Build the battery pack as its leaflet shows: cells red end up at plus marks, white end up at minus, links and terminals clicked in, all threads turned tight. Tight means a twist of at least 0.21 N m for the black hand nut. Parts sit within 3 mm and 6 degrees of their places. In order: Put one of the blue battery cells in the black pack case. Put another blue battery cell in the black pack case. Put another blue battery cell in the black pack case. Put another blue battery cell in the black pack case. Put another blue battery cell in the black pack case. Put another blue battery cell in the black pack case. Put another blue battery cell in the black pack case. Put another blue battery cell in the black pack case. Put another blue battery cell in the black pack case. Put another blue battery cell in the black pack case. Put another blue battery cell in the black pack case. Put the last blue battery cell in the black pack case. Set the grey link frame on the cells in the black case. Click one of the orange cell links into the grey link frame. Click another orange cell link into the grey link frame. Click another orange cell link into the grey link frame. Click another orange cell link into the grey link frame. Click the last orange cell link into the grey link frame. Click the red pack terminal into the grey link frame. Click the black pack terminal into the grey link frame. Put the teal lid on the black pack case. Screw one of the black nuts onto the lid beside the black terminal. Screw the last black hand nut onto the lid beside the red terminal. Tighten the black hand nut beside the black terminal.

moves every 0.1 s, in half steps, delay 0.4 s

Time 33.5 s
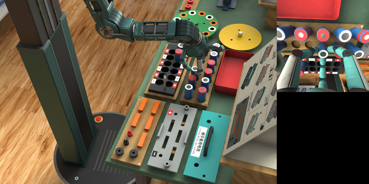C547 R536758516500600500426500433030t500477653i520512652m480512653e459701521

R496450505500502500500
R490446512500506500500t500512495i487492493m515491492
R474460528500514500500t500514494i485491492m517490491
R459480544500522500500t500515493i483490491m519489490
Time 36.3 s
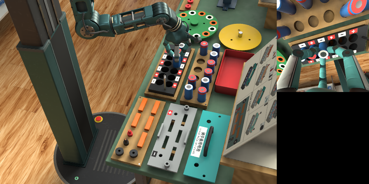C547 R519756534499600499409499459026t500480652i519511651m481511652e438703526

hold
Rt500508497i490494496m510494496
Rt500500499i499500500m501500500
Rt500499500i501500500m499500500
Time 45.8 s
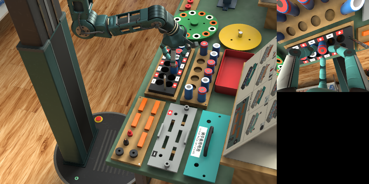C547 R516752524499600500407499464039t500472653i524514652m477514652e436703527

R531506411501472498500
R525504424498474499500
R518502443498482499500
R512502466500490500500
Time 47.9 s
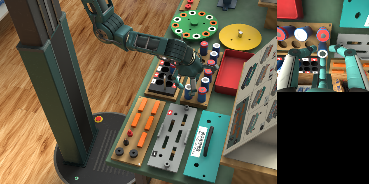C547 R527758491500600500426500433038t500473653i524514652m477513653e458700514

Rt500502499i499500500m502499499
Rt500508497i493496497m510494496
Rt500515495i486492493m517490492
hold
R500496500t500513495i486492493
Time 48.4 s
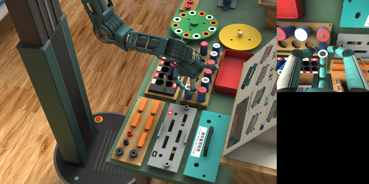C547 R527758491500600500426500433029t500477653i520511653m481511654e458700514

R500480500
R499460502
R495448509500502500500
R488446520500508500500t500513494i486492492m517490491
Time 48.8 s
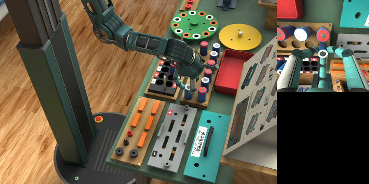C547 R527758491500600500426500433026t500478653i519511652m482511653e458700514

R476462541500518500500t500515493i484490491m519489489
R462484562500528500500t500516492i482489490m521488488
R454496574500534500500t500517492i481489489m522487487
R453498578500534500500
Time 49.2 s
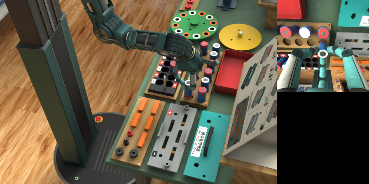C547 R527751492500600500425500434026t500478653i519511652m482511653e457700515

R458500569500530500500
R467506553500524500500
R481518532500514500500
R492526512502506501500
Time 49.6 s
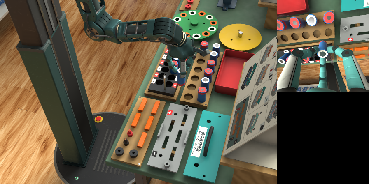C547 R519746504500600500414500449026t500479652i518511652m482510653e446703523

R497520503
hold
hold
hold
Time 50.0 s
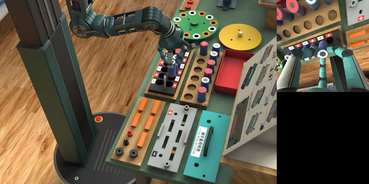C547 R512747516500600499406500465026t500479652i518511652m482510653e433703528

R502502501
R502506499502500499500
R502508499
R500510500
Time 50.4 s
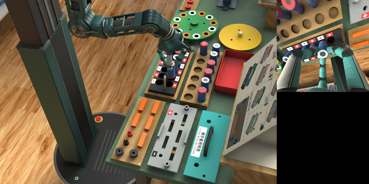C547 R512750516500600500406500466026t500479652i518511652m482510653e433703528

R499512502
R498514499
R498514499
R500516500
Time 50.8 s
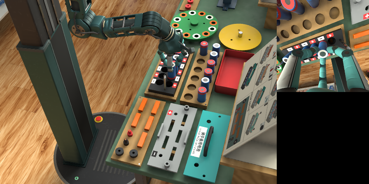C547 R512752516501600501406501466026t500479652i518511652m482510653e433703528

R502516501
R500514500
R500510500
R500506500
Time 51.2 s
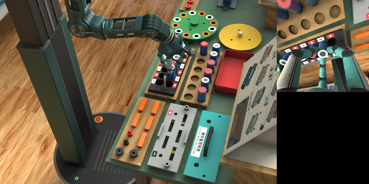C547 R512755516501600501406501466026t500479652i518511652m482510653e432703528

hold
hold
R500500500t500513495i486492493m516490492
Rt500504499i495497498m506496498
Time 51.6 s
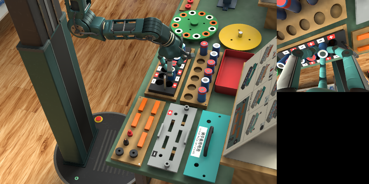C547 R512758516500600501406501466026t500479652i518511652m482510653e432703528

Rt500499500i501500500m499500500
Rt500499500
Rt500498500i501501500m499501500
Rt500498499i502501499m498501499
Rt500497499i503502499m497502499
hold
Ri501501500m497502500
Ri500500501m499501500
R500496500i500500501
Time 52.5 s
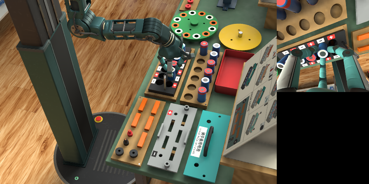C547 R512758516501600501406501466031t500476653i521512652m480512653e432703528

R500480500
R501464498t500498500i502501500m498501500
R509462490500496500500i502501500
R519472478499492502500
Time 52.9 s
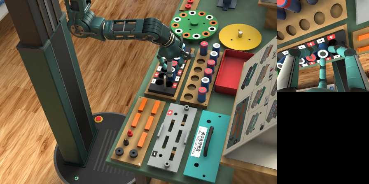C547 R512758516501600501406501466037t500473652i523513652m477514652e432703528

R538486461499486502500
R553500442500480500500
R565504431498474499500
R571504424498472499500
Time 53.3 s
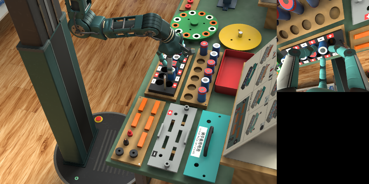C547 R513752516501600501407501464039t500472652i524514652m476514652e433703528

R569504424500472500500
R564504428500472500500
R550502446498478499500
R535502462498486499500
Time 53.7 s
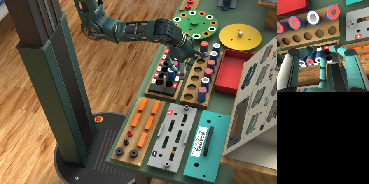C547 R523751504500600501413501451041t500471652i525514652m475515652e448703522

R517500482
hold
hold
R498500499
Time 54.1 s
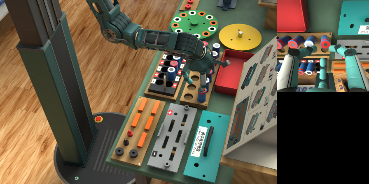C547 R537752489500600500424500435041t500471652i525514652m475515652e466697510

R500502500
R500512500
R500524500
R500528500
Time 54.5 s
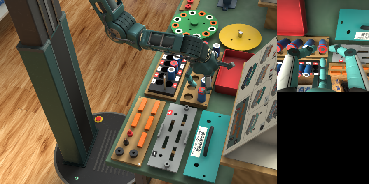C547 R539752487500600500426500433041t500471652i525514652m475515652e469696508

R500526500
R500516500
hold
hold
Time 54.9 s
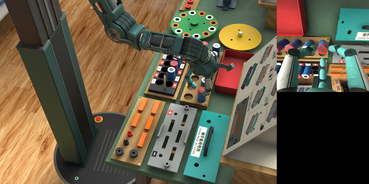C547 R539754487500600500425500433041t500471652i525514652m475515652e469696508

Rt500502500i498499500m502499500
Rt500504500i496498500m504497500
hold
Rt500504500i496498500m504497500
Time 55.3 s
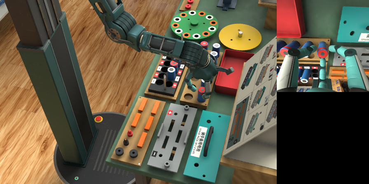C547 R539758487500600500425500433041t500471652i525514652m475515652e469696508

Rt500504500i496498500m504497500
Rt500504500i496498500m504497500
Rt500499500i496498500m505497500
Rt500503499i496498498m505497498
Rt500510496i488493494m512493494
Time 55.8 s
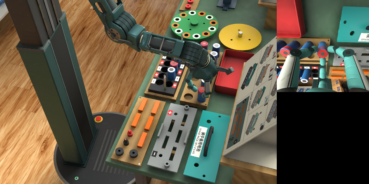C547 R539758487500600500425500433032t500476652i521512652m479512653e469696508

Rt500517493i482489489m518489489
R500496500t500517492i480488489m519489488
R500482500i481489489
R500464500
R500446500
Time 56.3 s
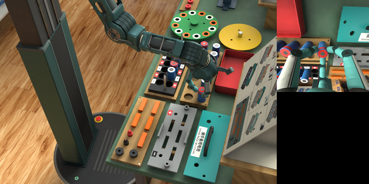C547 R539758487500600500425500433027t500477652i519511652m482510653e469696508

R497434503
R485444510500502500500
R469462521500506500500
R449482534499512502500
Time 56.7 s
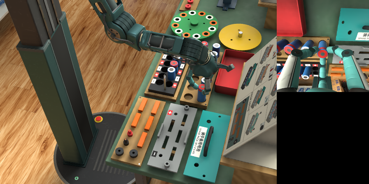C547 R539753487500600500425500433026t500478652i518510652m482510652e469696508

R433494546499516502500
R423500551500518500500
R421500553500518500500
R426500550502516501500
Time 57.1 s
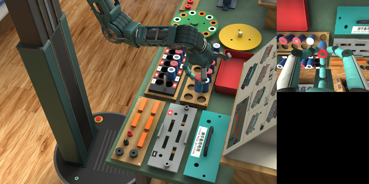C547 R535742490501600500423500436026t500478652i518510652m482510652e466697510

R436502544502514501500
R452514532500512500500
R469526521499508502500
R487534509
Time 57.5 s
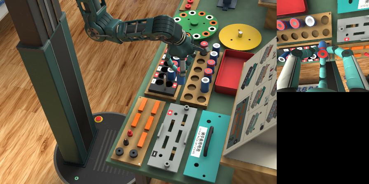C547 R518742501500600499416500446026t500478652i518510652m482510652e449702520

R498536501i482488490m518488490
R500522500i482488490m518488490
R500506500i482488490m518488490
Ri482488490m518488490
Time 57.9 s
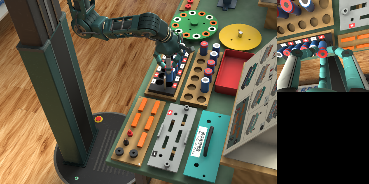C547 R509746507500600500412500453026t500478652i518510652m482510652e436703527

Ri482488490m518488490
R500500500i482488490m518488490
R500502500501500498500i482488490m518488489
R500506500i482488490m518488489
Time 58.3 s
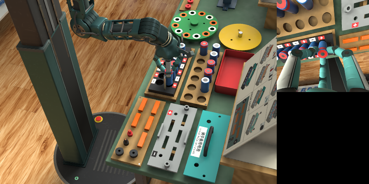C547 R509750507500600500412500453026t500478652i518510652m482510652e435703528

R498508499501500498500i482488490m518488490
R500510500i483488490m518488490
R500512500i483488490m518488490
R500514500i483488490m518488490
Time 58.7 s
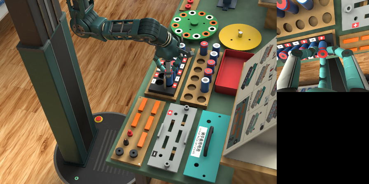C547 R509751507500600500412500453026t500478652i518510652m482510652e435703528

R500514500i483488490m518488490
R500516500i483488490m518488490
R498516501i483488490m518488490
R498514499i483488490m518488490
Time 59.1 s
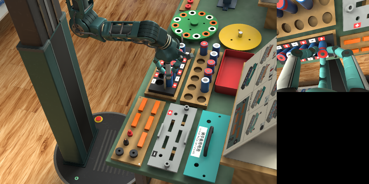C547 R509753507501600500412501453026t500478652i518510652m482510652e434703528

R500510500i483488490m518488490
R502506501i483488490m518488490
Ri483488490m518488490
Ri483488490m518488490
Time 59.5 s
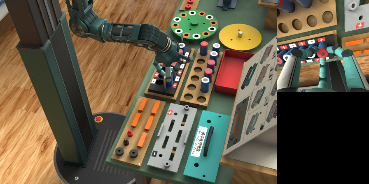C547 R509757507501600500412501453026t500478652i518510652m482510652e434703528

Ri483487490m518488489
Ri483487490m518488489
Rt500512495i487490493m514490493
Rt500504498i495497498m505497498
Rt500499500i501500500m499500500
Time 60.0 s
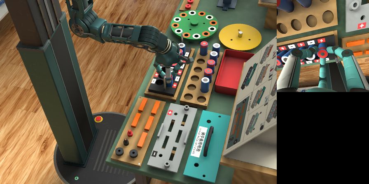C547 R509758507501600500412501453026t500478652i518510652m482510652e434703528

Rt500499500i501501500
Rt500499500i501501500m499501500
Rt500498500i502501500m498501500
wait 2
R498498499i501501500m498501500
R498482499i501501500
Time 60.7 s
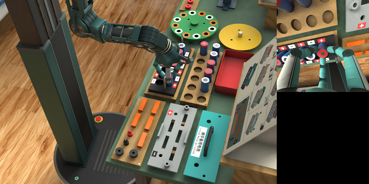C547 R509758507501600500412501453031t500475652i520512652m480512653e434703528

R502466501t500498500i503502500m497502500
R508462508500498500500t500497500
R517470519
R533484538499494502500
R549496555499490502500
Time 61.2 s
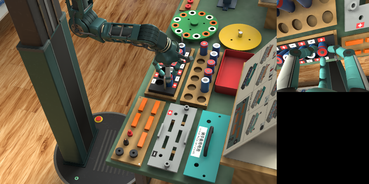C547 R509755507501600500412501453035t500474652i522513652m478513653e433703529

R562502569500490500500
R568504575500490500500
R568504575502488501500
R568502575502488499500
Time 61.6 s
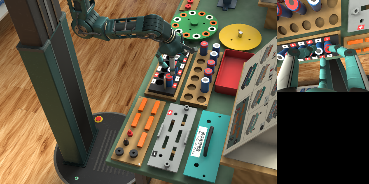C547 R514750513501600500413500450040t500471652i524514652m476514653e436703527

R568502577501488498500
R568504577501488498500
R566502575502488501500
R562502569502490501500
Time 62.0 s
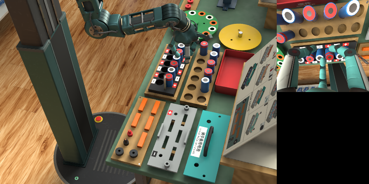C547 R528751529500600500418499443041t500471652i525514652m476514653e447703525

R548502553501492498500
R533502536501494498500
R515500519
R505498505
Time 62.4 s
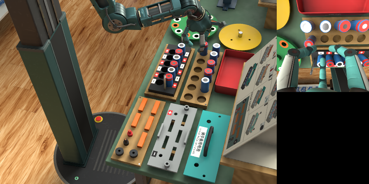C547 R543752546499600500423499436041t500471652i525514652m476514653e462700528

hold
hold
R500512500
R500524500
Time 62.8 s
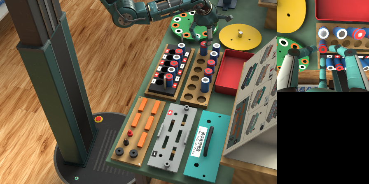C547 R549752553500600499426499433041t500471652i525514652m476514653e471697531

R498528499
R499526498
R499516498
hold
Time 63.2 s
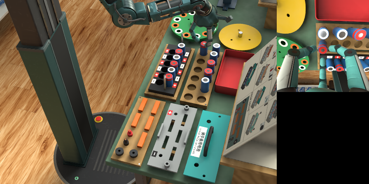C547 R549754553500600500426500433041t500471652i525514652m476514653e471697531

hold
Rt500503500i498499500m503498500
Rt500505500i496498500m505497500
hold
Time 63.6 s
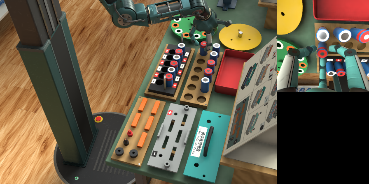C547 R549758552500600500426500433041t500471652i525514652m476514653e471697531

Rt500505500i496498500m505497500
Rt500505500i496498500m505497500
Rt500499500i496498500m502499500
Rt500499499i496498500m500500499
Rt500507497i493496497m509495496
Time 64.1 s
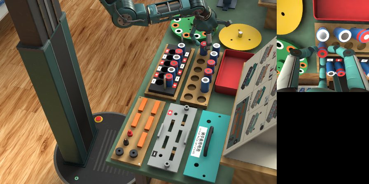C547 R549758552500600500426500433032t500475652i521512652m480512653e470697531

Rt500514495i487493493m516491492
Rt500515495m516490492
R500498500t500513495i488493493
R500482500
R500462500
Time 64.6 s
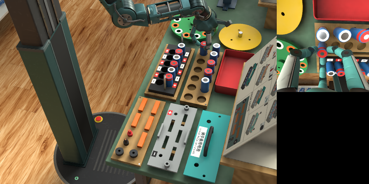C547 R549758552500600500426500433028t500476652i518510653m481511653e470697531

R502436501m515490492
R499420502t500513495i487492494m516490492
R493422502t500515494i485491492m518489490
R483436501t500517493i483490491m520487489
